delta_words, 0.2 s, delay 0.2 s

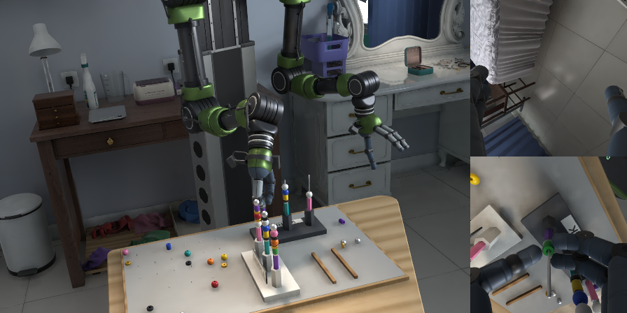R 22 564 1089, 0 100 0, 27 0 96, 9, tips 0 -15 130, 12 12 131, -12 9 130. L 420 602 1430, 38 76 -53, -40 65 64, 126, tips 0 75 145, 12 -74 147, -12 -74 147. Base. Camera 670, -3 37 93, 100 9 0

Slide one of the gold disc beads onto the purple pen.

R open 14t500495500i500508500m500510501 L right 0 tipaway 0 B500500500
